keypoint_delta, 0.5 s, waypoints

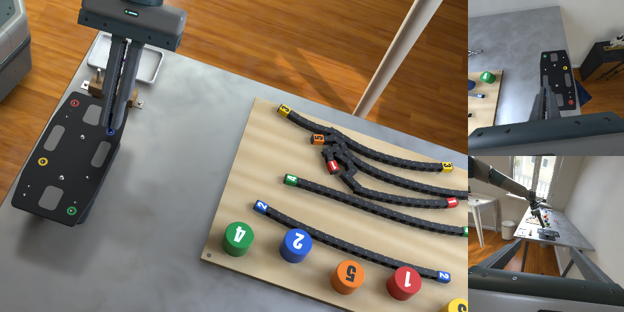R -464 596 704, 87 30 -40, -38 -12 -92, 128. L -24 756 528, -12 82 -56, -98 0 21, 4. Camera 839, 16 83 53, 98 -19 0

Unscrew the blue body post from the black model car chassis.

R500500499 L470500500566499490557499509
